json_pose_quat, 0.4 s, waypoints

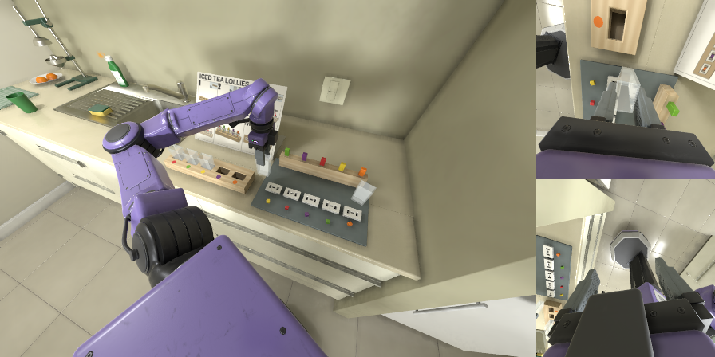R 327 -233 319, 0 1 -100, -57 -82 0, 94. L 403 395 139, 1 -1 -100, 91 40 1, 31. Head 46 50. Camera 103 56 567, 44 47 -77, 72 -69 0
{"right": {"position": [0.327, -0.233, 0.319], "rotation": [0.002, -0.954, 0.300, 0.001], "gripper": 0.094}, "left": {"position": [0.403, 0.395, 0.139], "rotation": [0.008, 0.546, 0.838, 0.000], "gripper": 0.031}, "head": [0.809, 0.872]}

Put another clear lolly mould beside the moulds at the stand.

{"left": {"position": [0.311, 0.521, 0.136], "rotation": [0.000, 0.545, 0.838, -0.001], "gripper": 0.027}}
